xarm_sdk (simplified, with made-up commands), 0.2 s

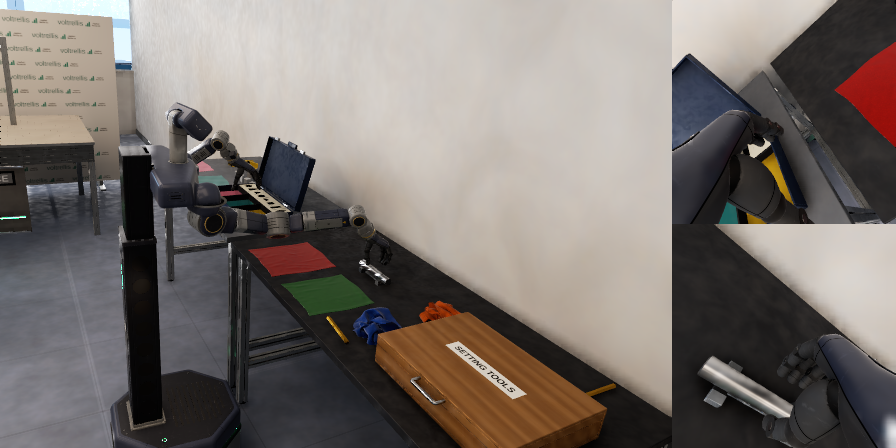R 746 -222 920, 0 0 -100, 100 6 0, 46, tips 15 16 124, 21 77 125, 4 77 125, -13 78 122, -27 80 109. L 374 301 1086, 0 0 -100, -100 0 0, 96, tips 15 12 123, 21 -106 124, 4 -106 125, -13 -107 122, -28 -104 102. Base. Camera -304 -1887 1799, 43 83 -35, 90 -43 8
right.set_servo_cartesian([745.8, -222.1, 920.0, -179.9, -0.1, 93.7])
right.set_gripper_position(407)
right.move_thumb(14.9, 16.1, 124.3)
right.move_index(21.0, 77.0, 125.5)
right.move_middle(4.1, 77.1, 125.1)
right.move_ring(-12.7, 77.9, 121.9)
right.move_little(-27.3, 80.0, 109.3)
left.set_servo_cartesian([373.7, 301.3, 1085.8, 179.8, -0.1, -90.0])
left.set_gripper_position(850)
left.move_thumb(15.1, 12.0, 123.1)
left.move_index(21.1, -105.7, 124.2)
left.move_middle(4.0, -106.2, 125.3)
left.move_ring(-12.5, -106.9, 121.5)
left.move_little(-28.1, -104.4, 102.2)
base.move(0.0, 0.0, 0.0)

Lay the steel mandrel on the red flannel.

right.set_servo_cartesian([746.1, -221.5, 915.4, -179.9, -0.1, 93.7])
right.set_gripper_position(406)
right.move_thumb(15.1, 16.1, 124.3)
right.move_index(21.0, 77.1, 125.5)
right.move_middle(4.2, 77.7, 125.2)
right.move_ring(-12.7, 77.7, 121.9)
right.move_little(-27.3, 80.3, 109.3)
left.set_servo_cartesian([373.6, 301.3, 1085.9, 179.9, -0.1, -90.0])
base.move(0.0, -0.2, 0.0)
